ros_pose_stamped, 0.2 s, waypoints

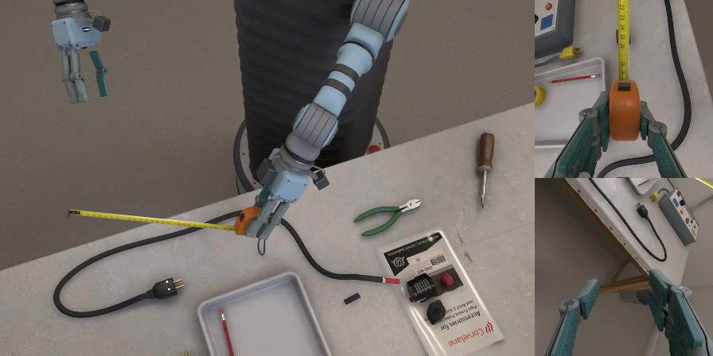R 456 -316 168, 59 46 -67, 79 -14 60, 60. L 558 110 127, 56 -23 -80, -71 -62 -32, 29. Camera 976 365 1196, -42 -23 -88, -44 90 -2
right_pose: {position: {x: 0.4558, y: -0.3163, z: 0.1682}, orientation: {x: 0.636, y: 0.655, z: 0.405, w: 0.055}}
right_gripper: {position: 0.0596}
left_pose: {position: {x: 0.5576, y: 0.1099, z: 0.1274}, orientation: {x: -0.843, y: 0.433, z: -0.318, w: 0.026}}
left_gripper: {position: 0.0289}

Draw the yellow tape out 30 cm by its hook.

right_pose: {position: {x: 0.4553, y: -0.3163, z: 0.1686}, orientation: {x: 0.636, y: 0.655, z: 0.405, w: 0.054}}
left_pose: {position: {x: 0.5407, y: 0.1259, z: 0.1288}, orientation: {x: -0.898, y: 0.302, z: -0.318, w: -0.021}}
left_gripper: {position: 0.0180}
